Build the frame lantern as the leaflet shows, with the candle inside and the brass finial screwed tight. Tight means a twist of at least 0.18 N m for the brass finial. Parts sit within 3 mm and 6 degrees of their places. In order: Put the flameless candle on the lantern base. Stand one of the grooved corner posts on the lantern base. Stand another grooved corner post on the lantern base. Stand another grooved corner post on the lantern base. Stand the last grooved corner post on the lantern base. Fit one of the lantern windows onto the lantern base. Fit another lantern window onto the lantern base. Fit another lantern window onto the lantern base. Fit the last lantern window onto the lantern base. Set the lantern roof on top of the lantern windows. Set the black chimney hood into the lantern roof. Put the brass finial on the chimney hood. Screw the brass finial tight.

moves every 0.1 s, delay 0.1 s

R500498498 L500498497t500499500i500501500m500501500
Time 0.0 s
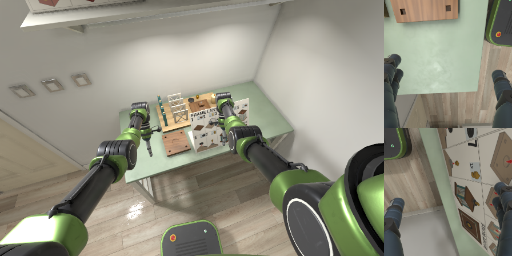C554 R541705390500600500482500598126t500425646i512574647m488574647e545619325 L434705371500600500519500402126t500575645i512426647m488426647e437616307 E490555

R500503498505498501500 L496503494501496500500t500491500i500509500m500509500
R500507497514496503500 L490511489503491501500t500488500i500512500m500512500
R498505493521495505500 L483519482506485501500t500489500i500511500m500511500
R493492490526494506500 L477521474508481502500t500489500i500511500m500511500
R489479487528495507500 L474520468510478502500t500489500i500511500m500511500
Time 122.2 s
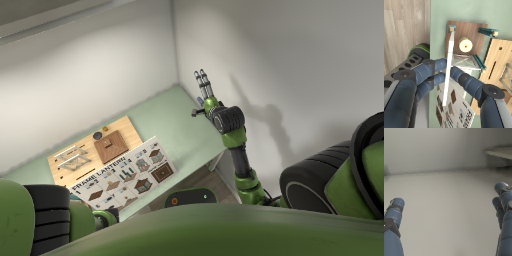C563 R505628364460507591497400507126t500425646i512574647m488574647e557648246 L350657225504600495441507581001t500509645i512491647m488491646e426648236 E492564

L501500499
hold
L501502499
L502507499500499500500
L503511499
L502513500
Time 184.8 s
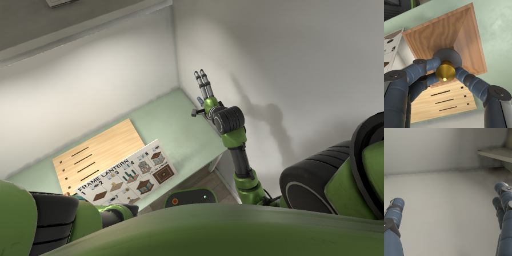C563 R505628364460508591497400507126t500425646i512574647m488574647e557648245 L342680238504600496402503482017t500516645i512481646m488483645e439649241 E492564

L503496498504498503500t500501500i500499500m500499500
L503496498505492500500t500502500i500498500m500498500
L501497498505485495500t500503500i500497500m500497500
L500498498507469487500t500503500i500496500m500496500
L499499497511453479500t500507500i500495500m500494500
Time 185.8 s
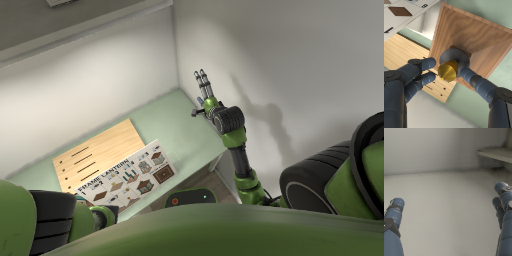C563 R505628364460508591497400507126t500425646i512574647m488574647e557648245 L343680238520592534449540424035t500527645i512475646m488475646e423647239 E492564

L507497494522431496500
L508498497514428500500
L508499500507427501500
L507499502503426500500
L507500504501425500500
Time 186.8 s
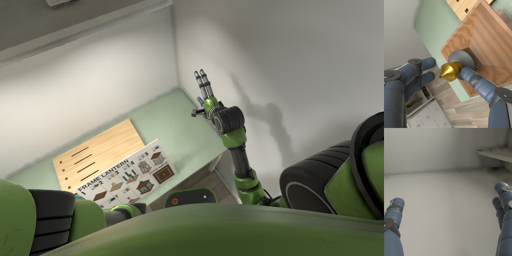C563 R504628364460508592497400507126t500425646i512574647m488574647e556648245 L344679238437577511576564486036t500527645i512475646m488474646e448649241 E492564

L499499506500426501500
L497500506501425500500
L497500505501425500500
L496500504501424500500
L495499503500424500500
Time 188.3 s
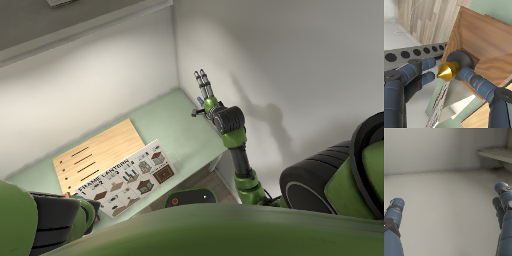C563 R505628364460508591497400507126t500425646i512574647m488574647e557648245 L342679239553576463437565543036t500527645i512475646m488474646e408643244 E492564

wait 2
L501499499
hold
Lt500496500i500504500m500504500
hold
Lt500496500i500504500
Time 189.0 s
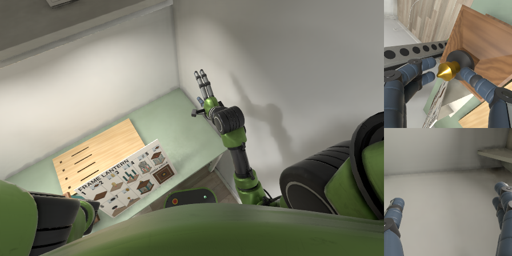C563 R505628364460508591497400507126t500425646i512574647m488574647e557648245 L342679239553577464436564542034t500526645i512475646m488475646e407643244 E492564

Lt500496500i500504500m500503500
Lt500496501i500504501m500503501
Lt500496501i500504501m500503501
Lt500495500i500505500m500504500
Lt500500499i500506500m500505500
Lt500498499i500502499m500501500
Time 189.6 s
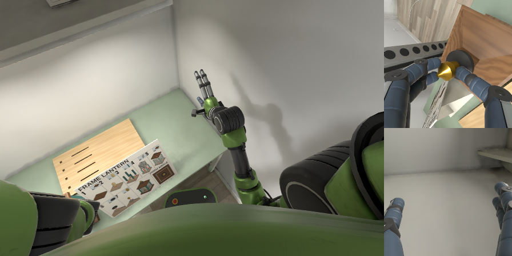C563 R505628364460508591497400507126t500425646i512574647m488574647e557648245 L342679239553577464436564542021t500520646i512482647m488481647e407643244 E492564

Lt500490496i500507497m500506498
Lt500481493i500513495m500512496
Lt500475488i500518492m500517493
L502499500501505500500t500476489i500518492
L503499501501516500500
L504499502501532500500
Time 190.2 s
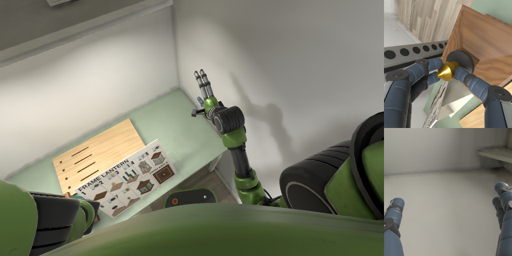C563 R505628364460508591497400507126t500425646i512574647m488574647e557648245 L342679239553576463437565543017t500517645i512484646m488482646e408643244 E492564

L506499503500549500500i500518493
L508499503500562500500
L509499503500570500500
L509499501501573500500
L509499499501574500500
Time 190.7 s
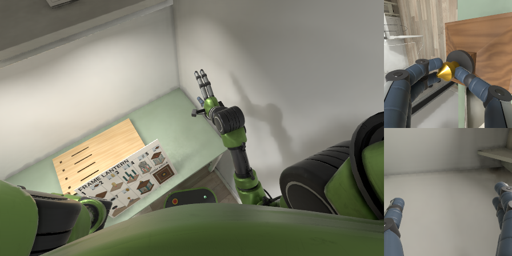C563 R505628364460508592497400507126t500425646i512574647m488574647e557648245 L343679239521576439474565572017t500517645i512484646m488482646e418646245 E492564

L509499497501574499500
L508499496500574499500
L507499495500574499500
L506500494500574500500
L505500494501574500500
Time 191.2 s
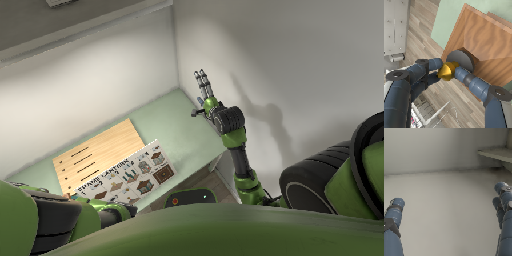C563 R505628364460508592497400507126t500425646i512574647m488574647e557648245 L344679239460576449547564560017t500517645i512484646m488482646e439649241 E492564

L504500493500574500500
L503499493500574499500
L501500492500574499500
L500500493500575500500
L498500493500575500500
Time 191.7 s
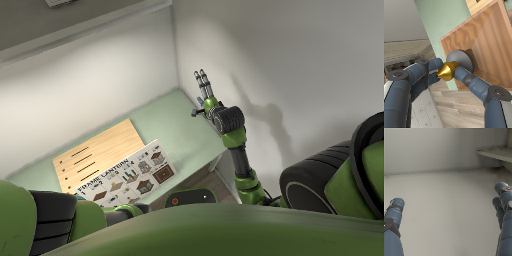C563 R504628364460507591497400507126t500425646i512574647m488574647e556648245 L344679238436577507576564493017t500517645i512484646m488483646e449649241 E492564

L497500493499575500500
L495499494499574500500
L494499495499574500500
L494499496499574500500
L494499497499574500500
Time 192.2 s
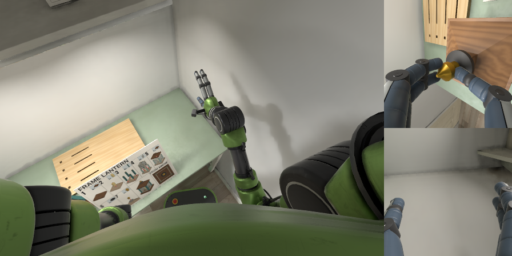C563 R504628364460507591497400507126t500425646i512574647m488574647e556648245 L343679237472576558534565432017t500517645i512484646m488482646e433649238 E492564

L494499499499575500500
L493499501500575501500
L494499503500574501500
L495499504500569501500
L497499504500559501500t500478490m500517493
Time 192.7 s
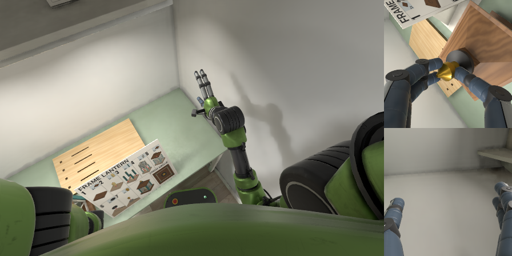C563 R505628364460507591497400507126t500425646i512574647m488574647e557648246 L342679237535576555460565435017t500517645i512484646m488482646e413644235 E492564

L498499503500544501500
L500499501500526501500
hold
hold
hold
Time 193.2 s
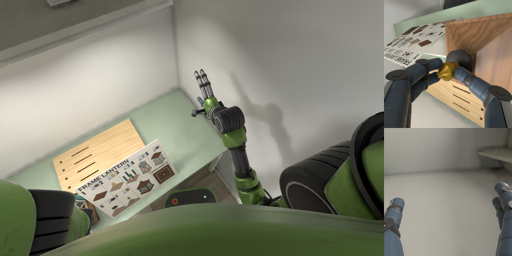C563 R505628364460508591497400507126t500425646i512574647m488574647e557648245 L342679237559576527431565468017t500517645i512484646m488483646e406642237 E492564

hold
L501498500500499501500t500482493i500514495m500514495
L501498499500497501500t500493497i500506498m500505498
L501498499500491500500t500501500i500499500m500499500
L502498498500483500500t500502500i500498500m500498500
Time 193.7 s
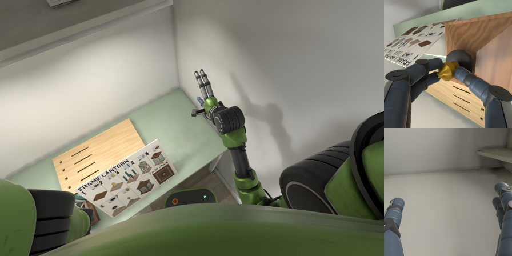C563 R505628364460508591497400507126t500425646i512574647m488574647e557648245 L342679238558576528431565467019t500518645i512483647m488482646e406642237 E492564

L504498496500465500500t500502500i500497500m500497500
L506498495500447500500t500503500i500496500m500496500
L508499494500434500500t500505500i500494500m500496500
L508499495500428500500t500505500m500497500
L509499496499426500500t500503500m500498500
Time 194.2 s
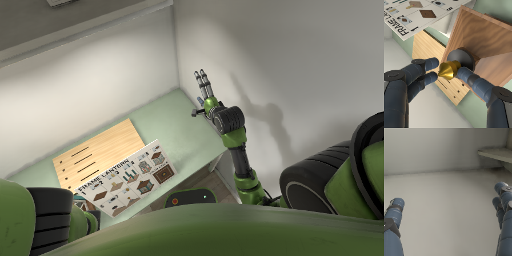C563 R505628364460508591497400507126t500425646i512574647m488574647e557648245 L343679237533576555461565434029t500524645i512478647m488477646e412644235 E492564

L508499498500425500500
L509499500500425500500
L508499501500425500500
L508499503500425499500
L507499504500425499500
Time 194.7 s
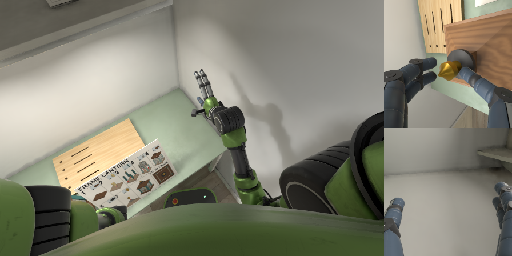C563 R505628364460507592497400507126t500425646i512574647m488574647e557648245 L344679237470577557535564432033t500526645i512476647m488476646e432649238 E492564

L506499505500425500500
L505499505500425500500
L503499505500426501500
L502499505500426501500
L500500505501426500500
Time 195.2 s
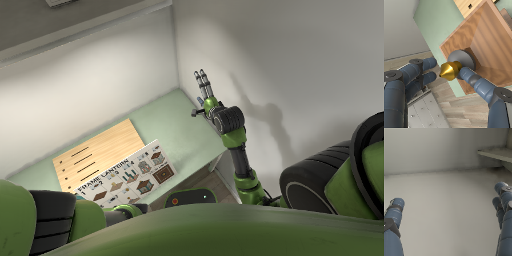C563 R504628364460507592497400507126t500425646i512574647m488574647e556648245 L344679239436577504577564494033t500526645i512476647m488476646e448649241 E492564

L499500505501426500500
L497500505501425500500
L497500505500425500500
L496499505500424500500
L495499504500425500500
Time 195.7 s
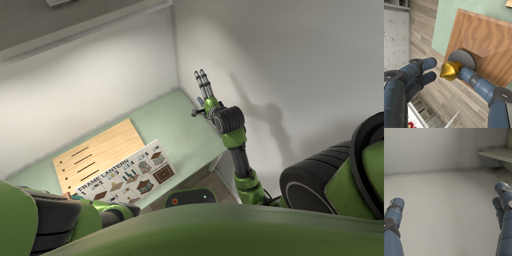C563 R505628364460508591497400507126t500425646i512574647m488574647e557648245 L343679239462577448546564561033t500526645i512476647m488476646e440649241 E492564

L494499502500424500500
L494499500500425500500
L494499498500425501500
L494499497500426501500
L495499497500435501500
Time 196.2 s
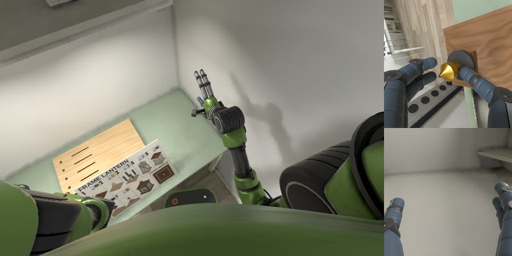C563 R505628364460508591497400507126t500425646i512574647m488574647e557648245 L342679239525576440472565571033t500526645i512476647m488476646e418646245 E492564

L497500497500447501500
L499500497500465501500
hold
hold
hold
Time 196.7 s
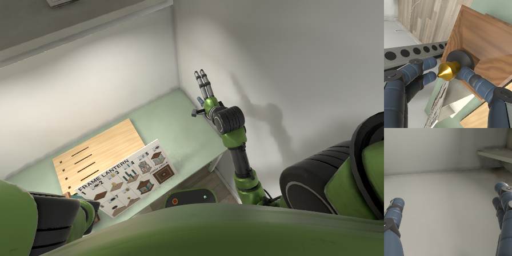C563 R505628364460508591497400507126t500425646i512574647m488574647e557648245 L342679239553576464437565543033t500526645i512476647m488476646e408643244 E492564

hold
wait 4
L502499499
hold
hold
hold
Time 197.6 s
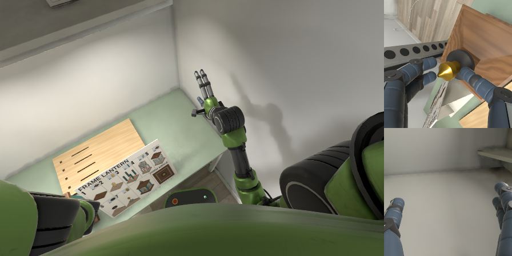C563 R505628364460508591497400507126t500425646i512574647m488574647e557648245 L342679239553576464436564542033t500526645i512476647m488476646e407643244 E492564

Lt500495500i500505500m500505500
hold
Lt500495500i500505500
Lt500495500i500505500m500505500
Lt500495500i500505500
Lt500501500i500505500m500505500
Lt500496499i500503499m500503499
Lt500487495i500509497m500509497
Lt500478491i500515494m500515494
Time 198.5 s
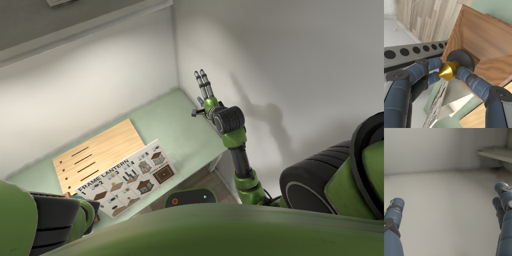C563 R505628364460508591497400507126t500425646i512574647m488574647e557648245 L342679239553576464436565542021t500521646i512483647m488482647e407643244 E492564

Lt500476489i500517493m500517493
L502499500501505500500i500518492m500518492
L503499501501516500500m500518493
L505499502501532500500i500517493
L507499503501549500500m500517493
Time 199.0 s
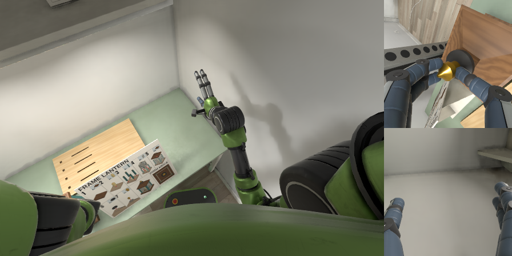C563 R505628364460508591497400507126t500425646i512574647m488574647e557648245 L342679239552576462439565546017t500518645i512484646m488484646e408643244 E492564

L508500503500562500500
L509500503500570500500
L509500501501573500500
L510500499501573500500
L509500497501574500500
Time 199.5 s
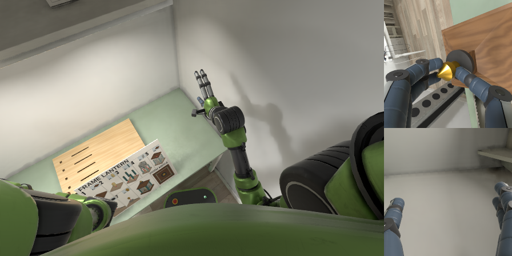C563 R505628364460508592497400507126t500425646i512574647m488574647e557648245 L343679240509576436490565576017t500518645i512484646m488483646e422647245 E492564

L509500496501574500500
L508500495500574500500
L507500494500574499500
L506500493500574499500
L504500492500574499500
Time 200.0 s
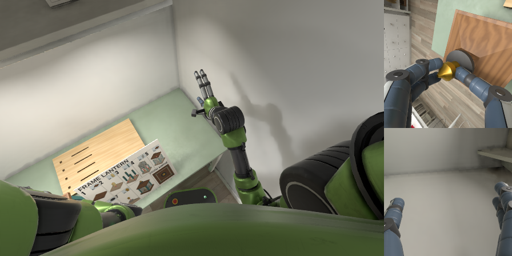C563 R504628364460508591497400507126t500425646i512574647m488574647e557648245 L344679239451576458558565549017t500518645i512484646m488483646e443649240 E492564

L503500492500574500500
L501500492500574500500
L500500492500574500500
L498500492500574499500
L496500493499574500500
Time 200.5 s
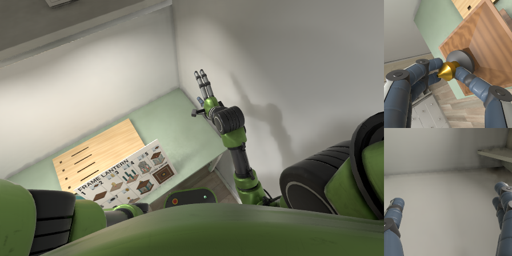C563 R504628364460507591497400507126t500425646i512574647m488574647e556648245 L344679238438576520573565477017t500518645i512484646m488483646e448649242 E492564

L495500493499575500500
L494500495499575500500
L494500496499575500500
L494500498499574500500
L493500499499574500500
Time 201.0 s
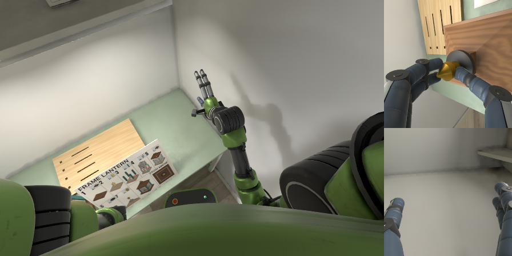C563 R504628364460507591497400507126t500425646i512574647m488574647e556648246 L343680237484576563519565426017t500518645i512484646m488483646e429648237 E492564

L493499501499574500500
L494499503500574501500
L495499504500569501500
L496499504500559501500
L498499503500544501500
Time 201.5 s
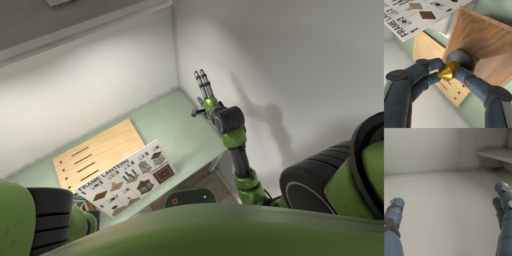C563 R505628364460508591497400507126t500425646i512574647m488574647e557648246 L342680237544576548448565444017t500518645i512484646m488483646e410643235 E492564

L500499501500526501500
L501499500
hold
hold
hold
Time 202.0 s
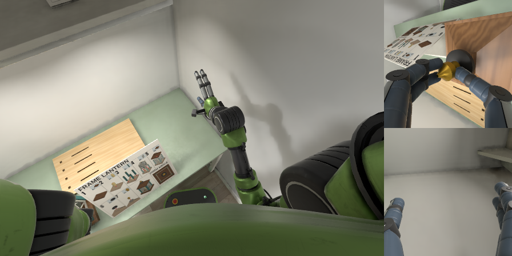C563 R505628364460508591497400507126t500425646i512574647m488574647e557648245 L342680238559576527431565468017t500518645i512484646m488483646e406642237 E492564

Lt500482493i500514495m500514495
L501498499500497501500t500493497i500506498m500506498
L502498498500492501500t500501500i500499500m500499500
L502498497500483501500t500502500i500498500m500498500
L504499496499465500500t500502500i500497500m500497500
L506499495499447500500t500503500i500496500m500496500
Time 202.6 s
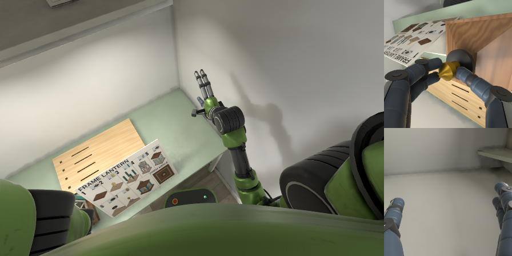C563 R505628364460508591497400507126t500425646i512574647m488574647e557648245 L342679237556576531433565463021t500521645i512483646m488482646e407642236 E492564

L508499495500434500500t500505500i500494500m500495500
L508499495500428500500
L509499496500426500500t500502500
L509499498500425500500i500498500
L509499500500425500500m500499500
